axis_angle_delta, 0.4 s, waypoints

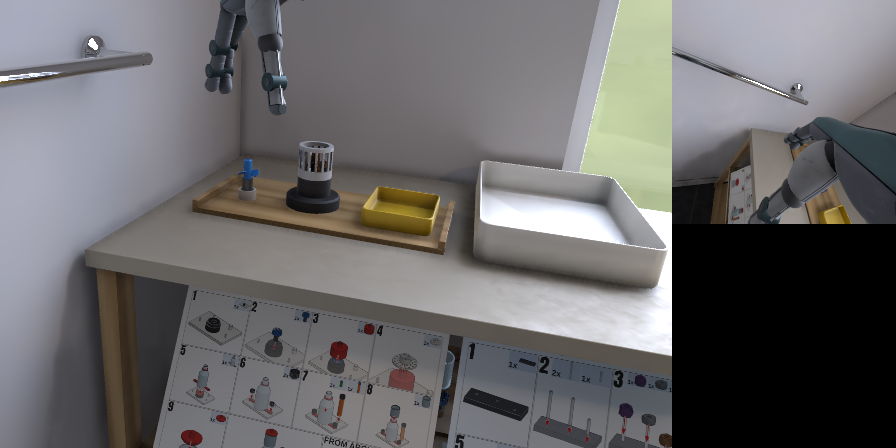R 573 -34 244, 3 8 -100, 98 -22 2, 96, tips 15 -12 123, 21 106 124, 4 106 125. Base. Camera 137 364 334, 57 -74 -36, -77 -64 8

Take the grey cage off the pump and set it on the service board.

position: 4.8 -12.7 -2.9; rotation: 0.32 -0.21 -0.92 25.2
base: 0.0 0.0 0.0
